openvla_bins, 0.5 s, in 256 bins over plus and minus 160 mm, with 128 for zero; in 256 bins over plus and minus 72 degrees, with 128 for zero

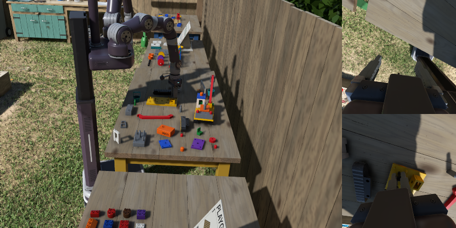R 21 -128 2055, -3 89 46, 43 43 -79, 12. L -316 -541 2331, -4 89 46, 26 45 -85, 94. Base. Camera 1677, 4 -89 -46

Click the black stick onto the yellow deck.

129 124 127 128 128 128 0 128 128 128 128 128 128 255 128 128 128
